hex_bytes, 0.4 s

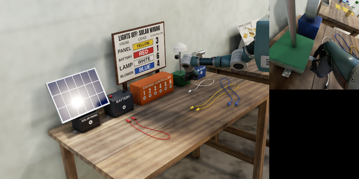R 314 734 1906, -23 94 24, 78 3 63, 0, tips 16 36 106, 19 56 109, 6 45 63, -10 43 56, -22 42 51. Base. Camera 770, -3 37 93, 100 8 0

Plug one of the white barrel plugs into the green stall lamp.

79D8117E9800800800FFF8027EC8147FC8148108008057F08008008008008008008097FD805
